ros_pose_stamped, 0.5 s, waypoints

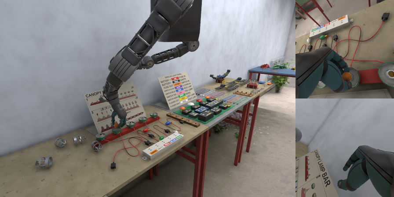R 318 -273 327, 57 10 -81, 80 15 58, 16, tips 15 25 125, 15 69 126, 7 44 74, -10 40 66. L 348 2 83, 30 -15 -94, 85 -41 33, 24, tips 15 -25 125, 24 -63 125, 6 -65 125, -10 -43 56. Base. Camera 189 993 588, -4 -95 -32, -100 5 -2
right_pose: {position: {x: 0.3181, y: -0.2728, z: 0.3271}, orientation: {x: 0.609, y: 0.732, z: 0.232, w: 0.198}}
right_gripper: {position: 0.0162}
right_thumb: {thumb_x: 0.0149, thumb_y: 0.0249, thumb_z: 0.1246}
right_index: {index_x: 0.0150, index_y: 0.0687, index_z: 0.1256}
right_middle: {middle_x: 0.0067, middle_y: 0.0436, middle_z: 0.0739}
right_ring: {ring_x: -0.0100, ring_y: 0.0403, ring_z: 0.0662}
left_pose: {position: {x: 0.3482, y: 0.0020, z: 0.0833}, orientation: {x: 0.835, y: 0.524, z: 0.090, w: 0.143}}
left_gripper: {position: 0.0237}
left_thumb: {thumb_x: 0.0151, thumb_y: -0.0252, thumb_z: 0.1246}
left_index: {index_x: 0.0242, index_y: -0.0630, index_z: 0.1255}
left_middle: {middle_x: 0.0055, middle_y: -0.0649, middle_z: 0.1250}
left_ring: {ring_x: -0.0099, ring_y: -0.0430, ring_z: 0.0558}
base: {forward: 0.0000, left: 0.0000, turn_left: 0.000}

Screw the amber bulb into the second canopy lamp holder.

right_pose: {position: {x: 0.3176, y: -0.2728, z: 0.3268}, orientation: {x: 0.609, y: 0.732, z: 0.232, w: 0.198}}
right_thumb: {thumb_x: 0.0149, thumb_y: 0.0245, thumb_z: 0.1243}
right_index: {index_x: 0.0150, index_y: 0.0684, index_z: 0.1251}
right_middle: {middle_x: 0.0066, middle_y: 0.0436, middle_z: 0.0737}
right_ring: {ring_x: -0.0100, ring_y: 0.0403, ring_z: 0.0663}
left_pose: {position: {x: 0.3481, y: 0.0000, z: 0.0833}, orientation: {x: 0.439, y: 0.883, z: 0.153, w: 0.071}}
left_gripper: {position: 0.0348}
left_thumb: {thumb_x: 0.0150, thumb_y: -0.0215, thumb_z: 0.1246}
left_index: {index_x: 0.0242, index_y: -0.0726, index_z: 0.1255}
left_middle: {middle_x: 0.0065, middle_y: -0.0714, middle_z: 0.1251}
left_ring: {ring_x: -0.0099, ring_y: -0.0405, ring_z: 0.0645}
